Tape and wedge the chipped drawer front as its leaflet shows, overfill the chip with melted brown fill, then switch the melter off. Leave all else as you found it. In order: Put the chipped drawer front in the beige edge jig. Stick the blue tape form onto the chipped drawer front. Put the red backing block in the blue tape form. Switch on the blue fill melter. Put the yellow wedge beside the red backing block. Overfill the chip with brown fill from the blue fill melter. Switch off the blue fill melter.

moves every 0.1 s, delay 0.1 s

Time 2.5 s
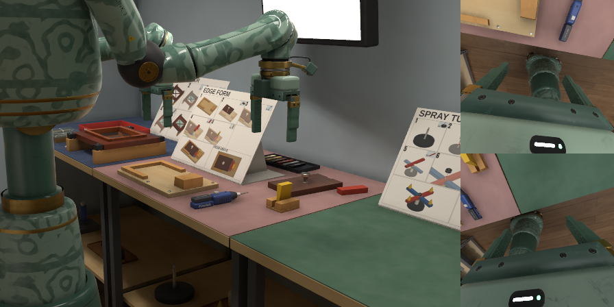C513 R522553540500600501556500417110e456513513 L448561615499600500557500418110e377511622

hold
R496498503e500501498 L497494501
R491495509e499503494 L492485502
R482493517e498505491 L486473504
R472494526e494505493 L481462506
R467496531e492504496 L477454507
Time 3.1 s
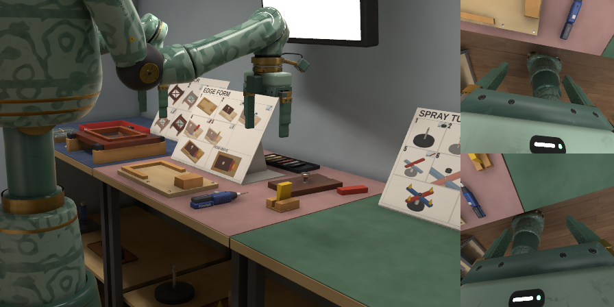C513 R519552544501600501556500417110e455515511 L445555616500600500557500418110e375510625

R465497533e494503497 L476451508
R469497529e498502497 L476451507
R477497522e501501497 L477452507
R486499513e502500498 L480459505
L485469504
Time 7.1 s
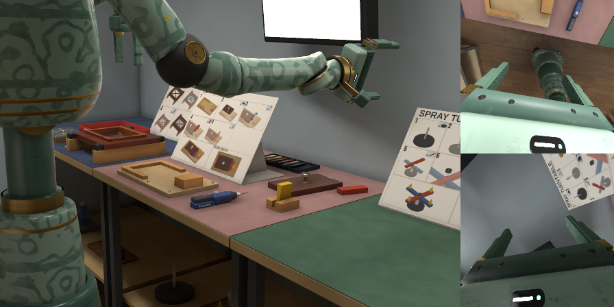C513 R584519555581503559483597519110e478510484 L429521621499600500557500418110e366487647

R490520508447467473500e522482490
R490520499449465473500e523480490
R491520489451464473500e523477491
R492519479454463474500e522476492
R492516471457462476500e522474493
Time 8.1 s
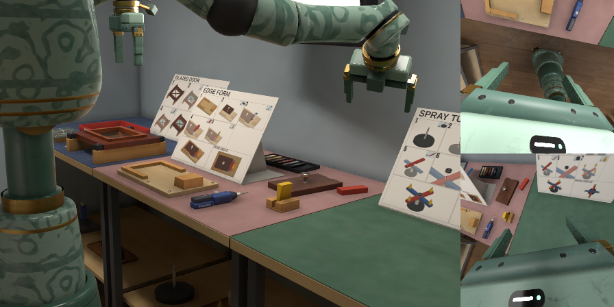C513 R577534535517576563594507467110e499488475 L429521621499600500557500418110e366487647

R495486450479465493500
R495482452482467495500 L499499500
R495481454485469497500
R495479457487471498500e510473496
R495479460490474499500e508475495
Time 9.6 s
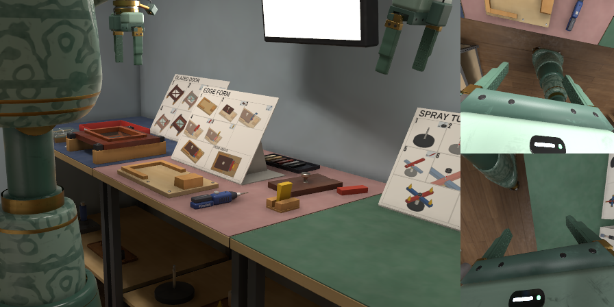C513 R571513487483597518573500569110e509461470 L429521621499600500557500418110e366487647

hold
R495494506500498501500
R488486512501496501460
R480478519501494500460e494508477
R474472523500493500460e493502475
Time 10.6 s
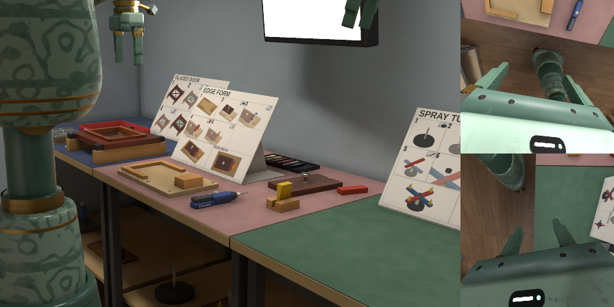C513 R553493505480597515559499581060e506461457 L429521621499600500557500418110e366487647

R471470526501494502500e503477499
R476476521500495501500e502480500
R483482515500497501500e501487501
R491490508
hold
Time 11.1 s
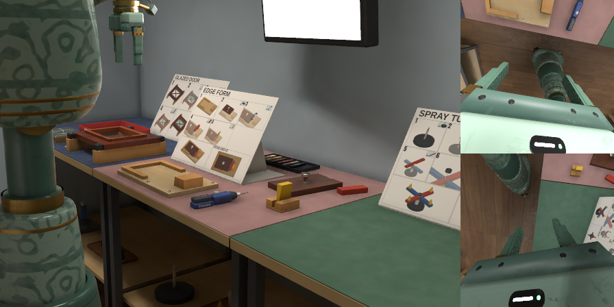C513 R542481515479597513553500585060e507451456 L429521621499600500557500418110e366487647

hold
hold
hold
B502500506
B504500516
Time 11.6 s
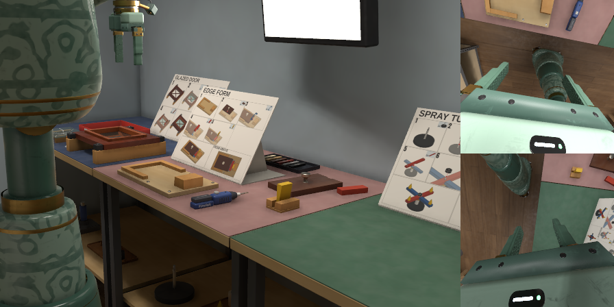C513 R541480516478597513552500585060e507451457 L429521621499600500557500418110e366487647

B507500527
B510499538
B513499548
B515500557
B517500565
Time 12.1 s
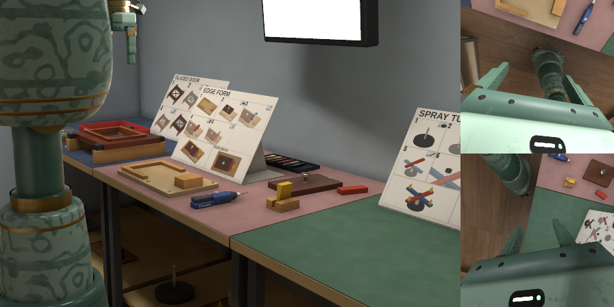C513 R546480537476597511541500591060e518451472 L421521627499600500567500426110e356487646

R499499501 B519499572
B520499577
B521500580
B522500582
B522500582
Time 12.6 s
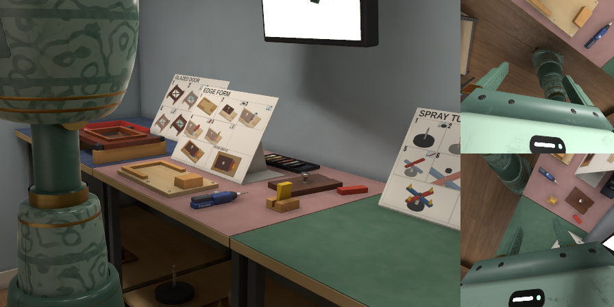C513 R546480585474597504515500599060e536451512 L401521637499600500585500447110e335487638

B521500579
B520500576
B519500571
B517500564
B515499556
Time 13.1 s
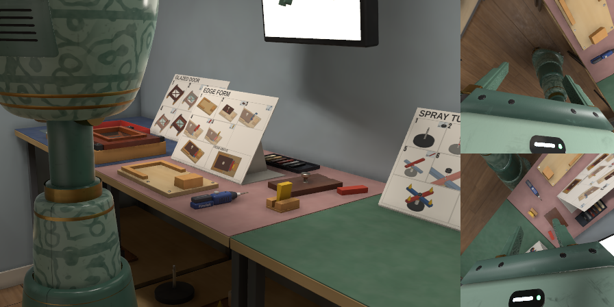C513 R532480631474597496487500599060e543451560 L379521641499600499596500472110e314487624

B512499547
B510500537
B507500525
B504500514
hold
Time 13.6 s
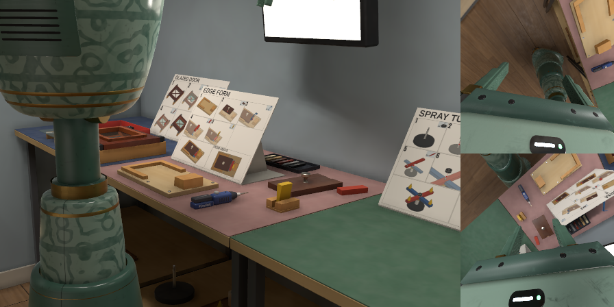C513 R521480651475597493474500596060e541451586 L368521641500600499599500485110e305487614

hold
hold
hold
hold
hold
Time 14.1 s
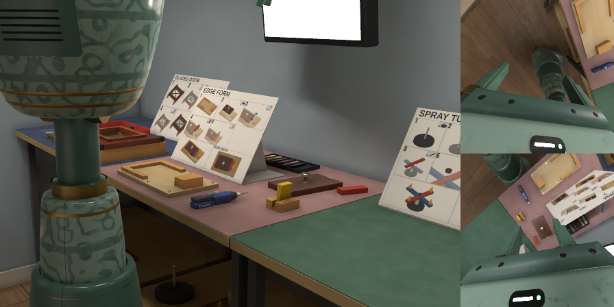C513 R520480652475597493473500596060e540451588 L367521641499600499599500486110e305487613

R500502499 L500502499e498497502
R500505499e501503499 L500505499e495494504
R500509500e501506499 L500509499e493494506
R500513500e501510500 L500513500e494498506
R500517500e501515500 L500517500e494504505
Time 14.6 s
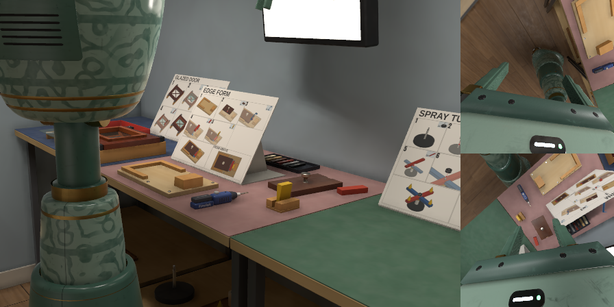C513 R520483652475597493473500596060e541452587 L367524641499600499599501486110e303485614

R500520500e501518499 L500520500e495508505
R500524500e501521499 L500524500e496511504
R500526499e501522499 L500526500e497514503
R500524500e501522499 L500524500e497515502
R500522500e501521500 L499521500e497515503
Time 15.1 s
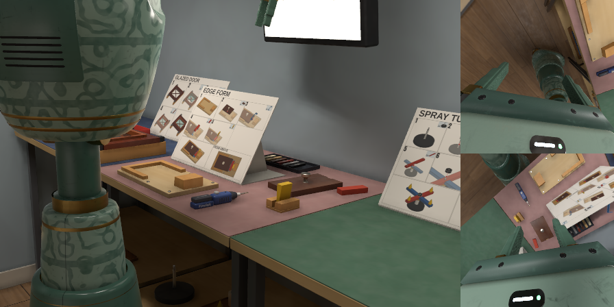C513 R521496652475597493473500596060e541462587 L367537641499600499599501486110e301490617

R500521500e501521500 L499521499e498516503
R500521499e502521500 L500522499e498517503
R500522499e502521500 L500522499e499517503
R500521500e501520501 L500520500e499516504
R499521500e501521501 L500521500e499517504
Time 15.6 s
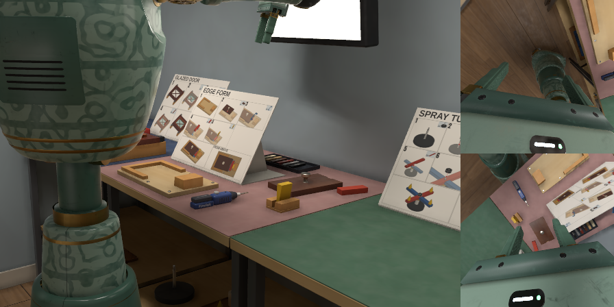C513 R521507653475597493473500596060e542473587 L367548641499600499599500486110e300499618

R499522500e502522501 L500522500e499519503
R500521499e502522500 L499521500e499518503
R500522499e502522500 L500522499e499519503
R500521500e502521501 L500521499e499518504
R500522500e502522501 L500522500e499519504
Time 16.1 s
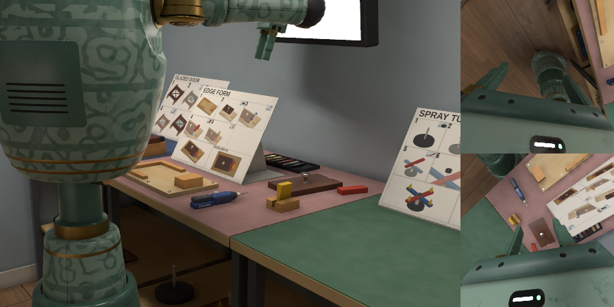C513 R520519653475597493473500596060e543485587 L367560641500600499599500487110e299508620

R500523500e502523501 L500523500e499520504
R500524500e502523501 L500524500e499520504
R500522499e502522501 L500522499e499520504
R500521499e502522501 L499521500e499520504
R500521499e502522501 L499522500e499520504
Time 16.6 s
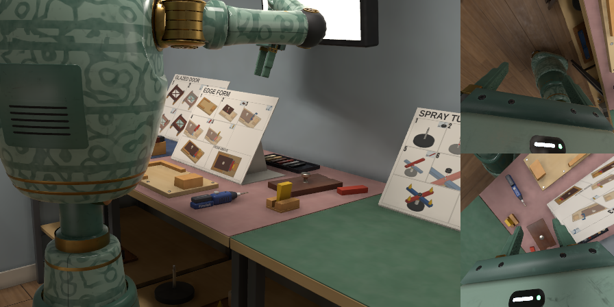C513 R520531653475597493473500596060e544496587 L367572641500600499599500486110e298519622

R500523500499500500500e502523502 L500523500e499520505
R500524500e502523502 L500523499e500521505
R500524500e503524501 L500523500e499521505
R500523499e503524500 L500523500499500500500e499521505
R500522499e503522500 L500522500e500520505
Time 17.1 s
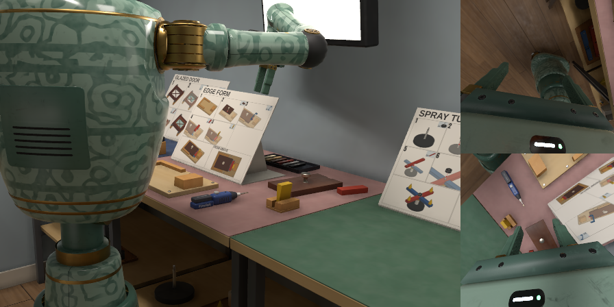C513 R521544653475597492473501596060e546509588 L367584641500600499599500486110e298529624

R500520500e503520500 L500520499e499519505
R499520500e503521501 L500521499e499519505
R499520499e503522500 L500521499e499519505
R500519499e503521500 L500520500e499518505
R500517499e503520500 L500518499e499517505
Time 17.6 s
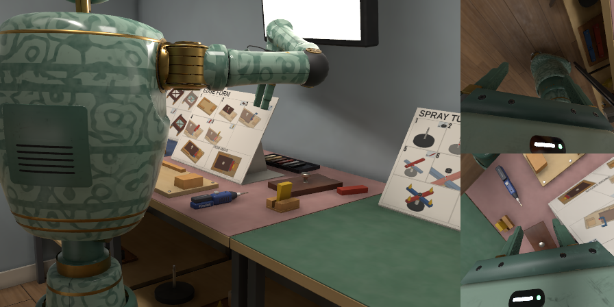C513 R521555653475597492473501596060e547520588 L367595641500600499599500487110e297540627

R500515499e503519501 L500515499e499515506
R500512500e503516501 L499512500501500500500e498513506
R500508500501500500500e502511500 L499508500e500507505
hold
R499500498
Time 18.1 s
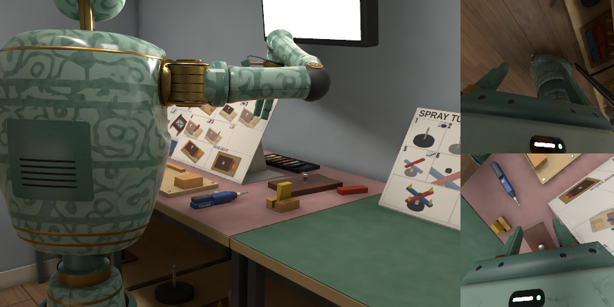C513 R521561653475597493473500596060e549529588 L367602641499600499599500487110e296547630

hold
hold
hold
R501502500
R508509497500502500500
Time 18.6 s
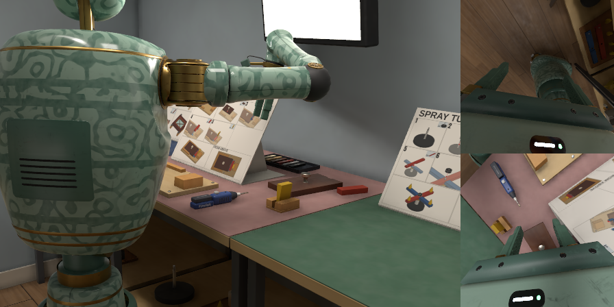C513 R520561652475597493473500596060e549529588 L367602641500600499599500487110e296546629

R515517495500505500500
R523526493500506500500
R529531492500507500500
R533532493500508500500
R535530496500507500500
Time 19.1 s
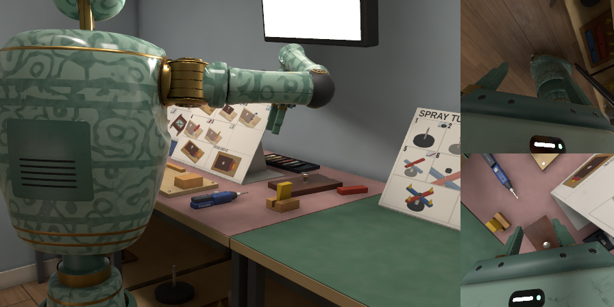C513 R529571650474596495481500598060e551532582 L367602641500600499599500486110e296546629

R538528500500506499500
R542527503500506499500
R545524509501506499500
R545522515501506499500
R534521515500505499500
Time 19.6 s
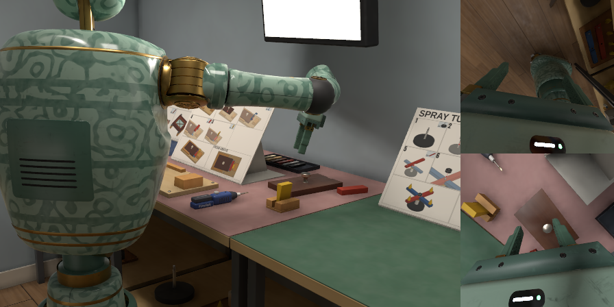C513 R553587652473596498494500600060e550536581 L367602641500600499599500487110e296546629

R519520511500503499500
R508513505
L500500499
hold
hold
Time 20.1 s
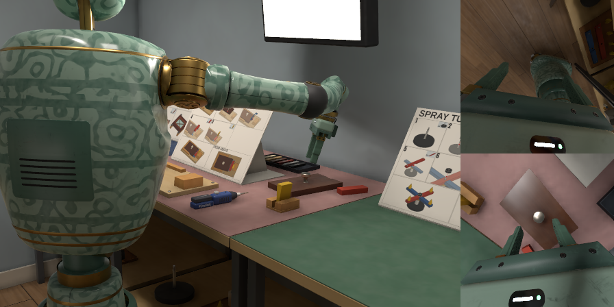C513 R560594656473596499497501600060e548540589 L367602641500600499599500486110e296546630

hold
hold
R500499500
R500498501
hold
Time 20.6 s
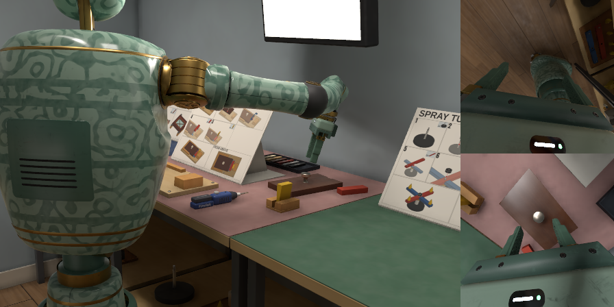C513 R560594656474597499497500600060e548540589 L367602641500600499599500486110e296547630

hold
hold
R496508500
R492516501
R490521501
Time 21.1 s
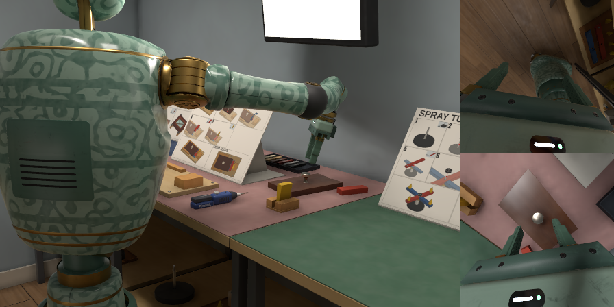C513 R559596656474597499497500600060e547540589 L367602641500600499599500486110e296547630

R490522501501500500500
R493521501
R497517500
R499515500
R500513499
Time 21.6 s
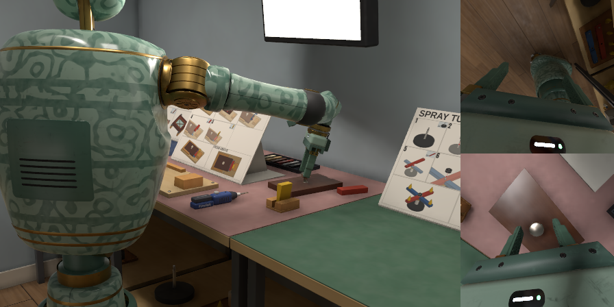C513 R556606657474597500498500600060e547545589 L367602641500600499599500486110e296547630

R500508499
hold
hold
hold
R500499500500500499460
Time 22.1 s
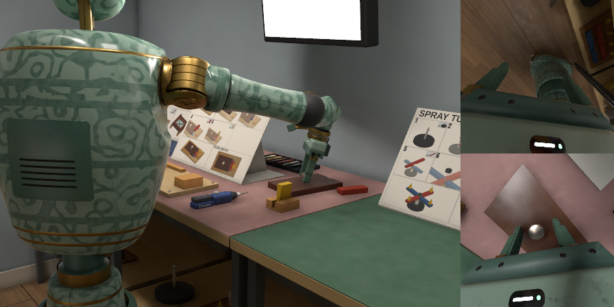C513 R556609657474597500498500600060e546546589 L367602641500600499599500487110e296547630

R500499501499500499460
R500499501500500500460
R499499500500500500490
R500499499500500500490
R500499500500500500490
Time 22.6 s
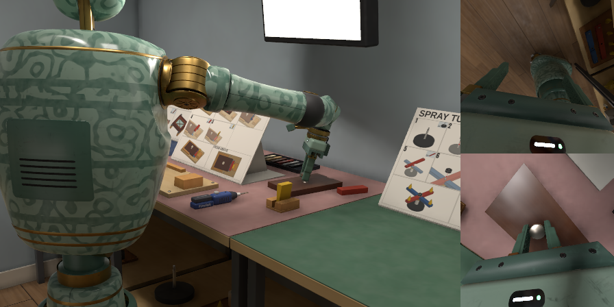C513 R556609657474597499498500600029e546546589 L367602641500600499599500486110e296547630

hold
hold
hold
hold
R500489499
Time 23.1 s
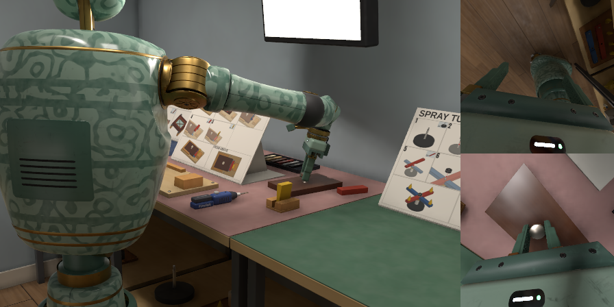C513 R556609657475597499497500600029e546546590 L367602641500600499599500486110e296547630

R499478498500501500500
R497471495500503500500
R493471491500506500500
R486473482500512501500
R478477474500518501500
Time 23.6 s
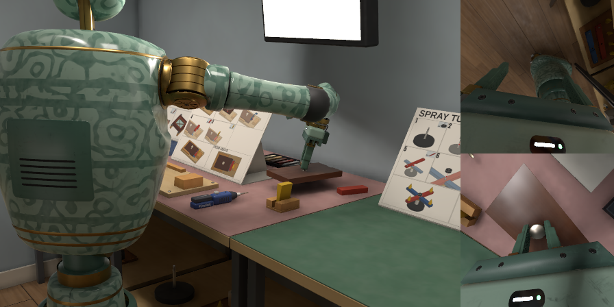C513 R554598655475597501504500600029e548542585 L367602641500600499599500487110e296547630

R471480470500521501500
R467481473500521501500
R462483479500521501500
R459485484499520501500
R457487490499519501500
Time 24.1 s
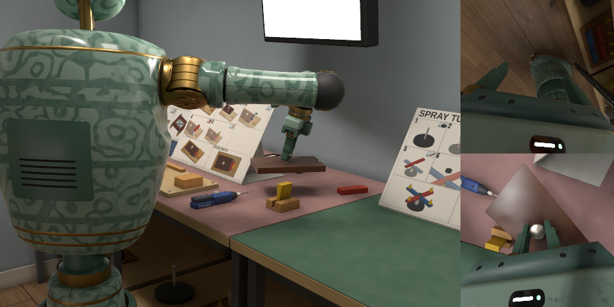C513 R537589642477597511541499591029e553531564 L367602641500600499599500487110e296547630

R456488495500518501500
R454491501500518501500
R454492505500517501500
R455494509500516501500
R456496511500516500500
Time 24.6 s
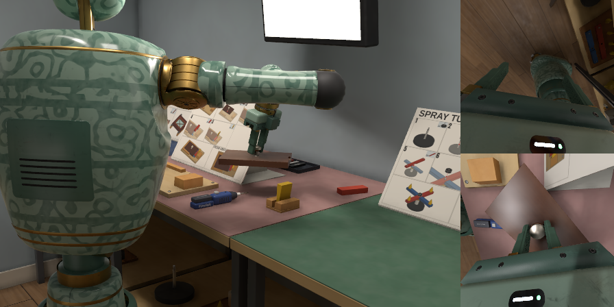C513 R517585641481597517566500575029e553530563 L367602641500600499599500487110e296547630

R456498514500515500500e496514536
R456499517500515501500e493513541
R457500519500514501500
R457501520500514500500
R457502522500514500500
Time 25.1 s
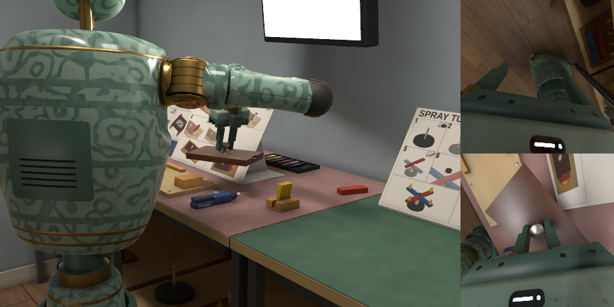C513 R492585650486597522586500552029e550538583 L367602641499600499599500486110e296547630

R456503525501513500500
R456505527501513500500
R455507529501513501500
R455509530500512501500
R455511531500511500500
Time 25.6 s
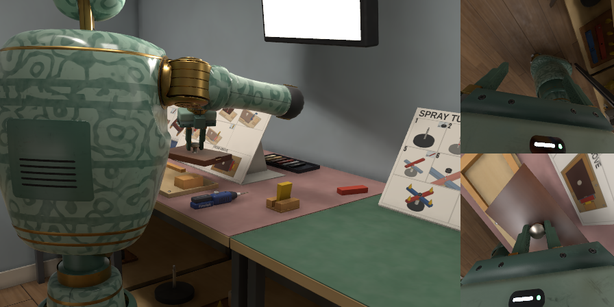C513 R468588664492596525596500529029e536544609 L367602641499600499599500486110e296547630

R456515532501511500500
R460519530501509500500
R473521520501507501500
R486519509501505501500
R496512502
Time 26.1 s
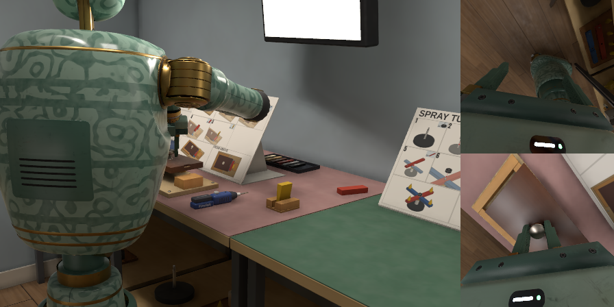C513 R449597678496596526599500513029e515549627 L367602641500600499599500486110e296547630

hold
hold
R500499499
hold
hold
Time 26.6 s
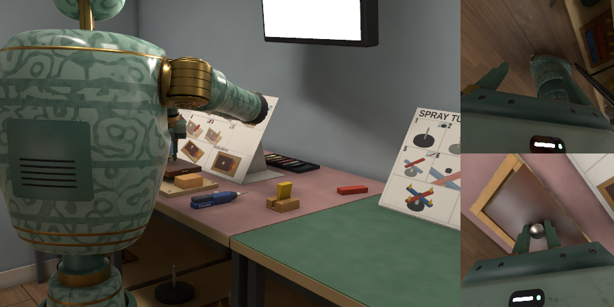C513 R449600678496596527599501512029e514551627 L367602641500600499599500486110e296547630

hold
R492497501501500497500
R485496502502500495500
R483497502503499495500
R487501501502499497500
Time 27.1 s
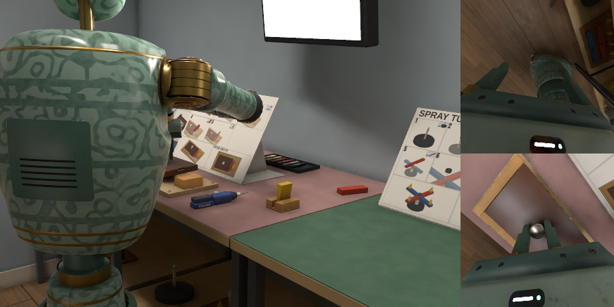C513 R444599679500596528599496512029e510551630 L367602641500600499599500487110e296547630

R493505500
R497508499
R497506497
R496502496
R497501497499500502500
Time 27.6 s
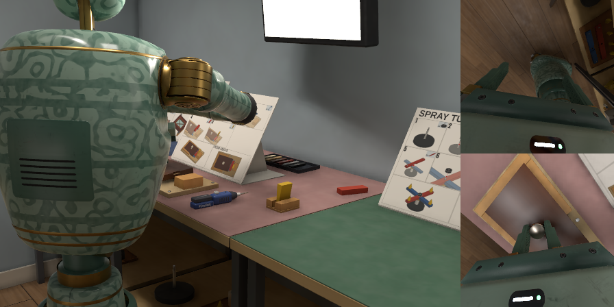C513 R441603679502596529599494512029e506552631 L367602641500600499599500486110e296547630

R499502499497500504500
R499504500496500506500
R499504500496501506500
R499502501
R498500501
